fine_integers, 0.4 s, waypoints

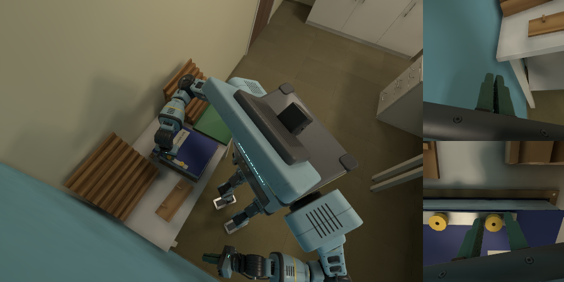R 342 -325 82, 0 0 -100, 75 -66 0, 33. L 371 194 119, 75 -51 -43, -66 -48 -57, 4. Base. Camera 400 170 1126, -26 -41 -87, -90 44 6
34226,-32490,8217,28569,13015,3,3280,37132,19393,11850,-20938,15720,-16421,352,0,0,0

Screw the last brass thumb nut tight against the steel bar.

34211,-32494,8291,20123,24103,13,3280,37134,19429,11837,-20938,15721,-16420,676,3,-17,-3
